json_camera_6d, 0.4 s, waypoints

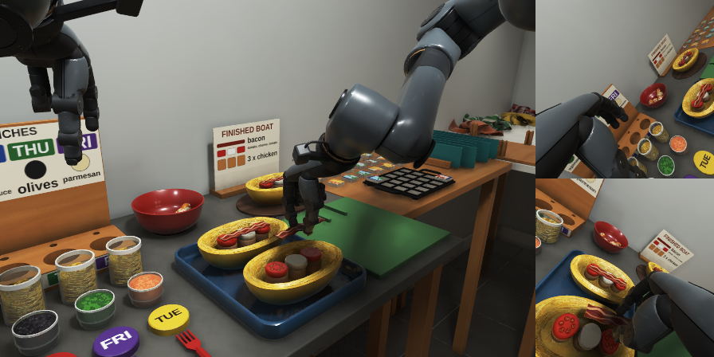R 57 73 669, -1 94 33, -46 -30 84, 6, tips 16 30 123, 25 61 125, 6 45 65, -13 42 58. L -216 -51 452, -6 88 46, 29 46 -84, 75, tips 17 -1 124, 28 -93 125, 6 -92 125, -13 -40 66. Base. Camera 392, 1 -95 -31
{"right": {"position": [0.057, 0.073, 0.669], "rotation": [-0.888, 0.141, -0.437, -0.459, -0.297, 0.837], "gripper": 0.006, "thumb": [0.016, 0.030, 0.123], "index": [0.025, 0.061, 0.125], "middle": [0.006, 0.045, 0.065], "ring": [-0.013, 0.042, 0.058]}, "left": {"position": [-0.216, -0.051, 0.452], "rotation": [0.956, -0.079, 0.282, 0.286, 0.459, -0.841], "gripper": 0.075, "thumb": [0.017, -0.001, 0.124], "index": [0.028, -0.093, 0.125], "middle": [0.006, -0.092, 0.125], "ring": [-0.013, -0.040, 0.066]}, "base": [0.000, 0.000, 0.000]}

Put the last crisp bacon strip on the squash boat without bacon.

{"right": {"position": [0.047, 0.085, 0.644], "rotation": [-0.887, 0.141, -0.441, -0.462, -0.293, 0.837], "gripper": 0.000, "thumb": [0.018, 0.036, 0.122], "index": [0.024, 0.054, 0.123], "middle": [0.006, 0.045, 0.065], "ring": [-0.013, 0.041, 0.059]}, "left": {"position": [-0.215, -0.051, 0.453], "rotation": [0.959, -0.079, 0.271, 0.276, 0.457, -0.845], "gripper": 0.075, "thumb": [0.017, -0.001, 0.124], "index": [0.028, -0.093, 0.125], "middle": [0.006, -0.092, 0.125], "ring": [-0.013, -0.040, 0.067]}, "base": [0.000, 0.000, 0.000]}
